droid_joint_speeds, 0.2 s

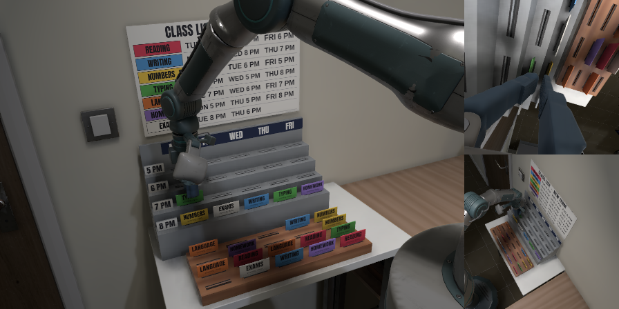R joints -12 60 70 -2 47 -67, 714 141 142, 4 -1 -100, -99 17 -4, 8. Torso joints 383. Camera -75 431 591, 81 -43 -39, -49 -87 -7

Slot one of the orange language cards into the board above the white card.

[-0.10, -0.12, 0.66, 0.03, -0.44, 0.10, 0.90, 0.000]
